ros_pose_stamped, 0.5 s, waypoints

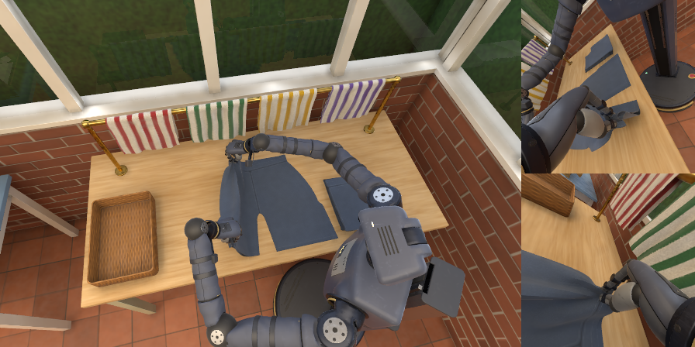R 709 -239 113, 13 3 -99, 97 21 14, 0, tips 16 35 125, 21 50 126, 6 50 126, -13 47 121, -27 49 109. L 494 100 185, 0 0 -100, 61 79 0, 0, tips 16 -36 125, 22 -51 126, 9 -52 126, -13 -48 122, -27 -49 109. Base. Camera 270 354 1273, 22 -45 -87, -87 -49 3
right_pose: {position: {x: 0.7089, y: -0.2391, z: 0.1127}, orientation: {x: 0.626, y: 0.776, z: 0.053, w: 0.043}}
right_gripper: {position: 0.0002}
right_thumb: {thumb_x: 0.0159, thumb_y: 0.0349, thumb_z: 0.1251}
right_index: {index_x: 0.0211, index_y: 0.0504, index_z: 0.1257}
right_middle: {middle_x: 0.0063, middle_y: 0.0496, middle_z: 0.1261}
right_ring: {ring_x: -0.0126, ring_y: 0.0469, ring_z: 0.1213}
right_little: {little_x: -0.0272, little_y: 0.0490, little_z: 0.1092}
left_pose: {position: {x: 0.4942, y: 0.1000, z: 0.1849}, orientation: {x: 0.322, y: 0.947, z: 0.000, w: 0.000}}
left_gripper: {position: 0.0000}
left_thumb: {thumb_x: 0.0163, thumb_y: -0.0365, thumb_z: 0.1247}
left_index: {index_x: 0.0219, index_y: -0.0512, index_z: 0.1260}
left_middle: {middle_x: 0.0087, middle_y: -0.0517, middle_z: 0.1263}
left_ring: {ring_x: -0.0126, ring_y: -0.0479, ring_z: 0.1223}
left_little: {little_x: -0.0272, little_y: -0.0493, little_z: 0.1093}
base: {forward: 0.0000, left: 0.0000, turn_left: 0.000}

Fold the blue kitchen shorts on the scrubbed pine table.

right_pose: {position: {x: 0.6917, y: -0.2543, z: 0.1270}, orientation: {x: 0.579, y: 0.808, z: 0.086, w: 0.061}}
right_gripper: {position: 0.0000}
right_thumb: {thumb_x: 0.0203, thumb_y: 0.0746, thumb_z: 0.1047}
right_index: {index_x: 0.0187, index_y: 0.0280, index_z: 0.1148}
right_middle: {middle_x: 0.0048, middle_y: 0.0381, middle_z: 0.1197}
right_ring: {ring_x: -0.0125, ring_y: 0.0470, ring_z: 0.1212}
right_little: {little_x: -0.0275, little_y: 0.0493, little_z: 0.1092}
left_pose: {position: {x: 0.4647, y: 0.0737, z: 0.2073}, orientation: {x: 0.315, y: 0.949, z: 0.001, w: 0.001}}
left_thumb: {thumb_x: 0.0201, thumb_y: -0.0740, thumb_z: 0.1056}
left_index: {index_x: 0.0183, index_y: -0.0283, index_z: 0.1147}
left_middle: {middle_x: 0.0045, middle_y: -0.0406, middle_z: 0.1202}
left_ring: {ring_x: -0.0125, ring_y: -0.0477, ring_z: 0.1220}
left_little: {little_x: -0.0275, little_y: -0.0496, little_z: 0.1093}
